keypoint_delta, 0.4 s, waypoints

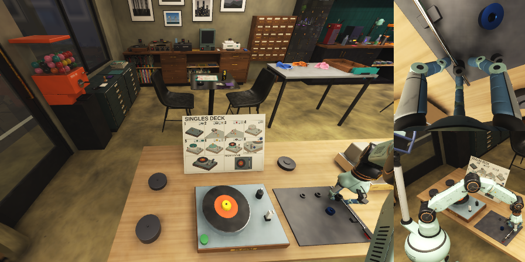R 627 653 371, 0 100 -1, -59 1 81, 38, tips 0 -27 147, 24 13 147, -23 14 147. Base. Camera 681, 0 61 79, 100 0 0

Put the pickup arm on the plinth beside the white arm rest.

R500505500490500514510500486t500509500i492496500m509495500 B500500500
